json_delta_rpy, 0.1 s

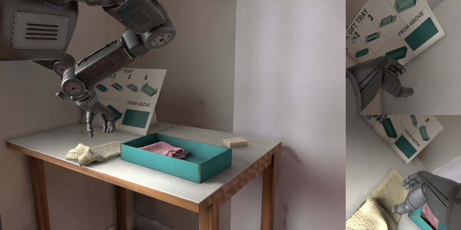R 378 97 821, 0 0 -100, 100 0 0, 54, tips 12 6 105, 18 72 105, 3 73 105, -11 74 102, -22 74 92. L 526 318 853, -9 0 -100, -100 -4 9, 43, tips 12 -12 105, 18 -67 105, 3 -68 105, -11 -68 102, -24 -69 92. Base. Camera -332 -656 1082, 82 53 -20, 54 -84 -1

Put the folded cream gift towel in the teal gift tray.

{"right": {"position": {"x": 1.6, "y": 0.1, "z": -3.7}, "grip": 0.49, "ring": {"ring_x": 0.0, "ring_y": -0.9, "ring_z": 0.0}}, "left": {"grip": 0.54}}
